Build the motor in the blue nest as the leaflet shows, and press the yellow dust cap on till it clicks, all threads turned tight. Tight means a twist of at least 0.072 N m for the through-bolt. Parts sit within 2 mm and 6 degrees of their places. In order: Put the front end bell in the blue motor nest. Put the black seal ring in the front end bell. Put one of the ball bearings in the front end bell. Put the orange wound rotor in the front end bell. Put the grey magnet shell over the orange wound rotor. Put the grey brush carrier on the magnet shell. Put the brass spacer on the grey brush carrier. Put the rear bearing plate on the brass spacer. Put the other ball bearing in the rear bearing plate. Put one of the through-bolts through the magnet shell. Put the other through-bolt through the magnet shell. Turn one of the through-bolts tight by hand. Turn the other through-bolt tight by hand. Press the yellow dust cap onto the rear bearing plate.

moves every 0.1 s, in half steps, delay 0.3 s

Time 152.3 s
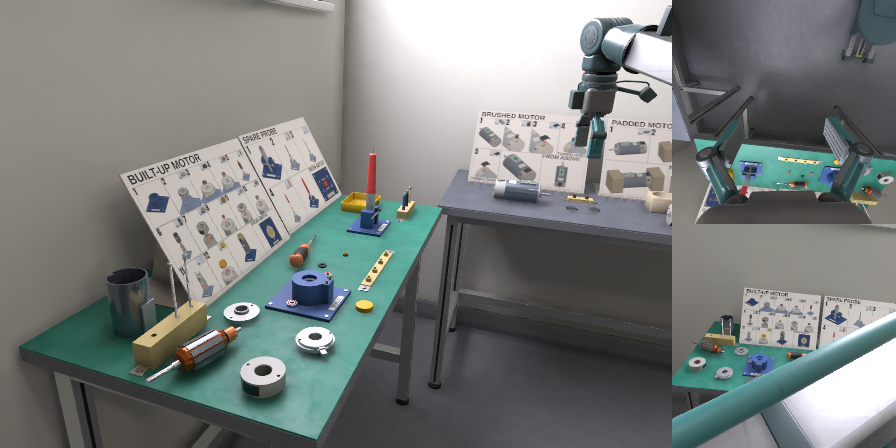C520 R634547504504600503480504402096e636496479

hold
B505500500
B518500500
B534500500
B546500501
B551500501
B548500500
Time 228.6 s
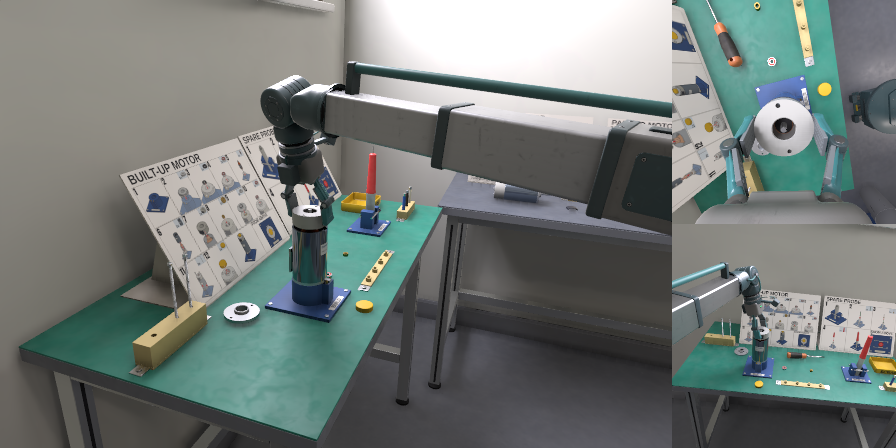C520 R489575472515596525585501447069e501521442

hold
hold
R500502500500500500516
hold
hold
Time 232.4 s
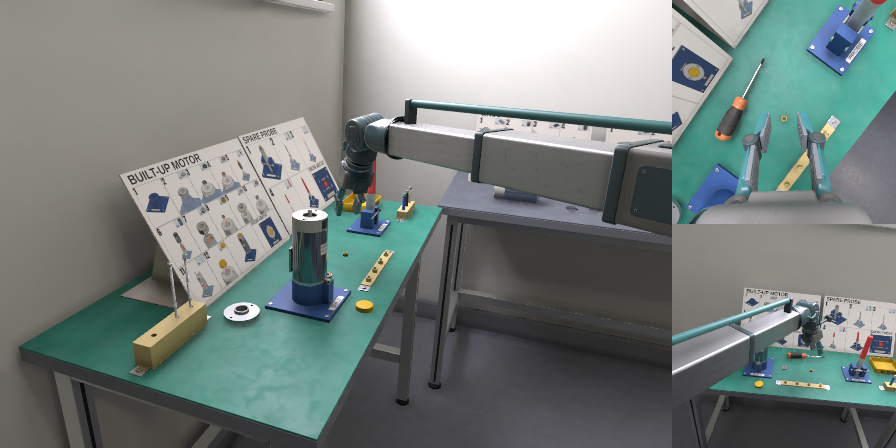C520 R509594531486589544595500531034e532544485

R500562500
hold
R500516500
hold
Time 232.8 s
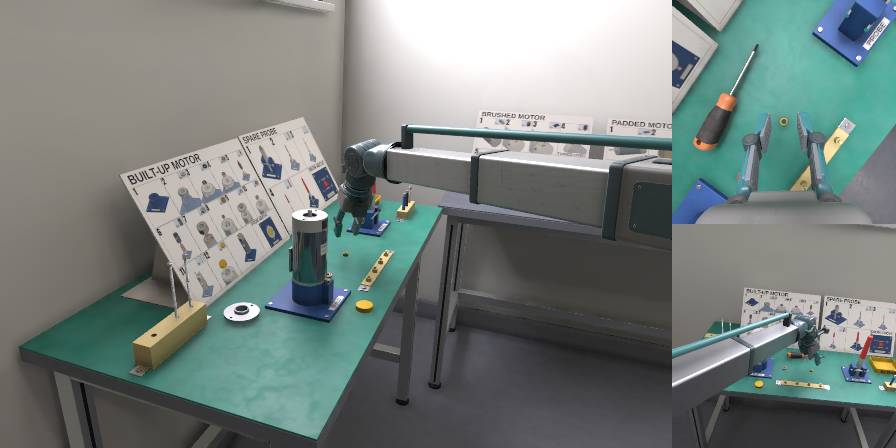C520 R509607531486589544595500531034e532555486

hold
hold
hold
hold
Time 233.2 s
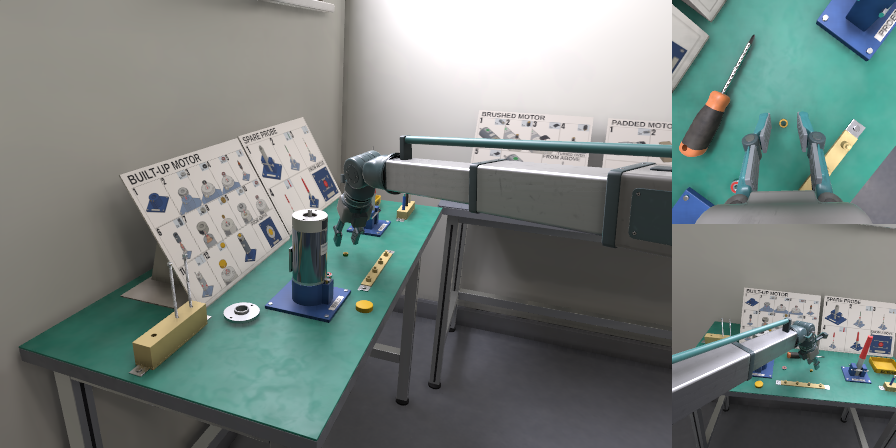C520 R509611531486589544595500531034e532557486

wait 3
R498510501498498501500
R498520499
R498528499
R498530501
R498526501
R500522500
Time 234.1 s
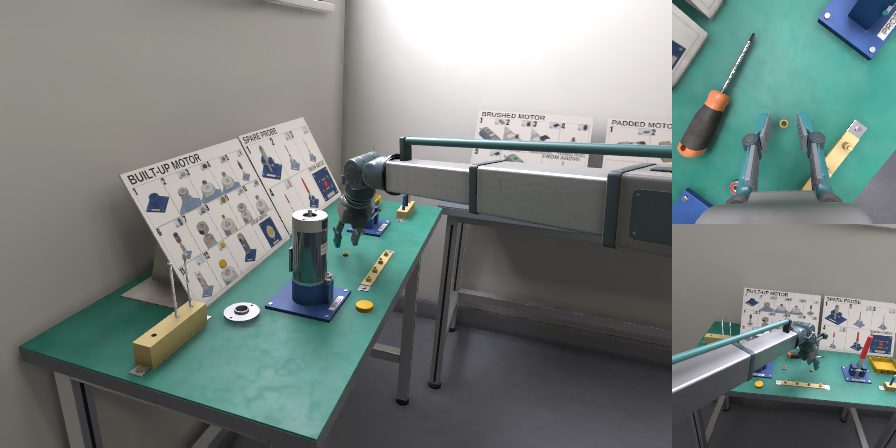C520 R509612531485589543595500532034e532559486

hold
hold
R500502500
R500502500500500500473
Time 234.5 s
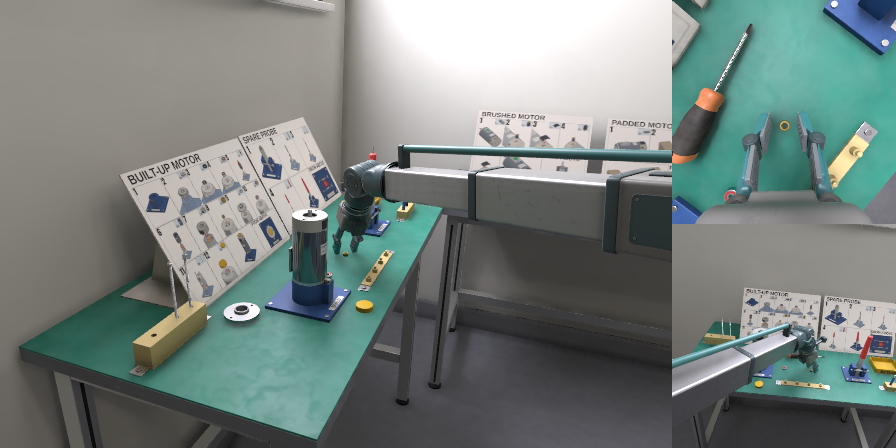C520 R509616531485589543595500532034e531562486

hold
hold
hold
hold
hold
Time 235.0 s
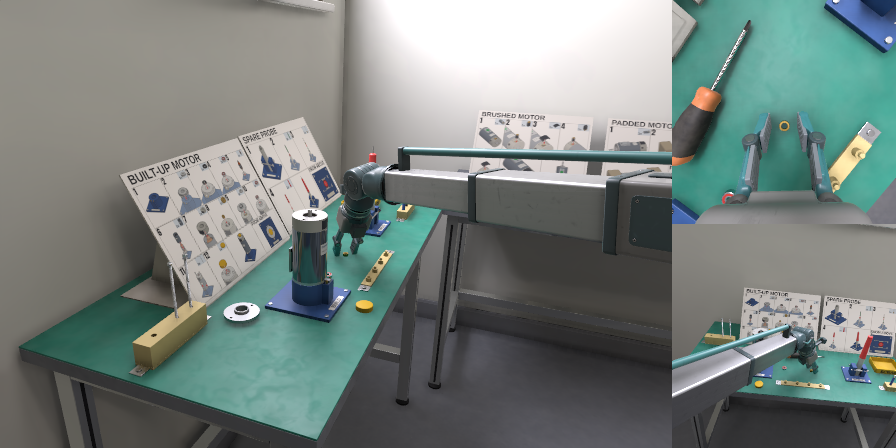C520 R509617531485589543595500532031e531563486

hold
hold
hold
hold
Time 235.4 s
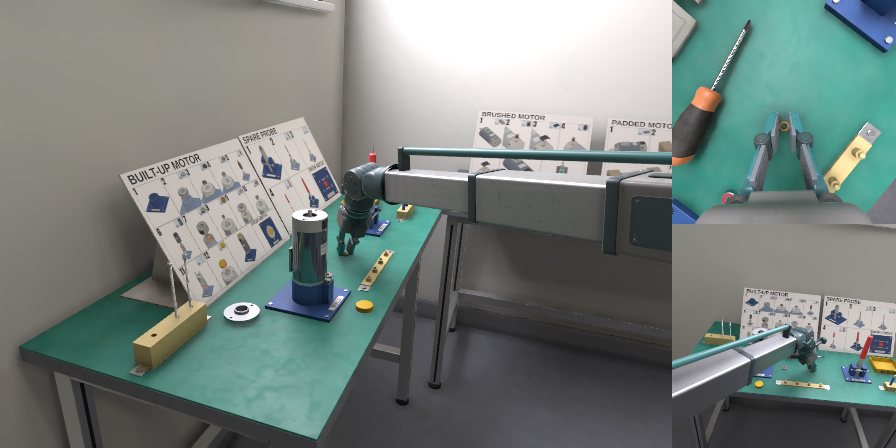C520 R509617531485589543595500532013e531563486

R500474500
R500446500
R500414500
R500396500
R500384500
R500380500
R498382492
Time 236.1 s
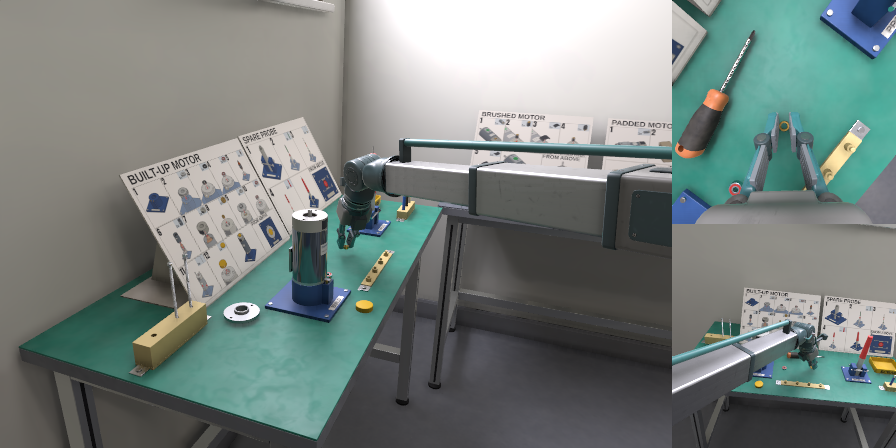C520 R509608531485589543595500532013e532552486

R493384481
R484394455500496500500
R475406426500490500500
R468426399500486500500
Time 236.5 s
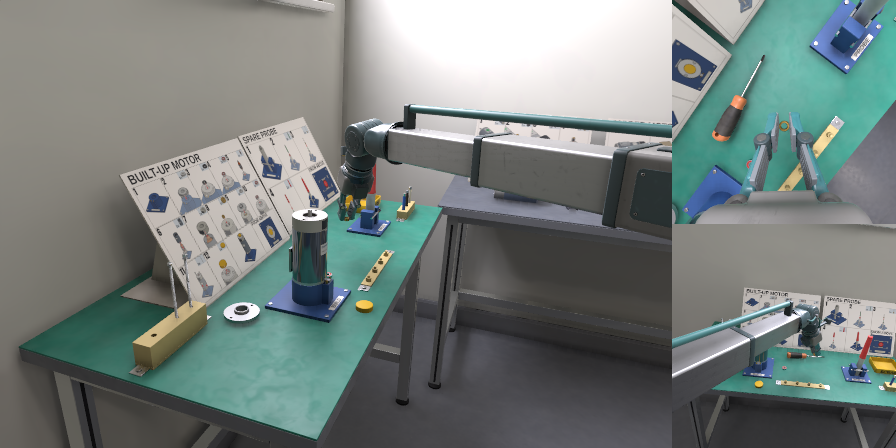C520 R509591530485589543595500532013e532539486

R461444382500484500500
R456458371500484500500
R455462367500484500500
R455464367500484500500
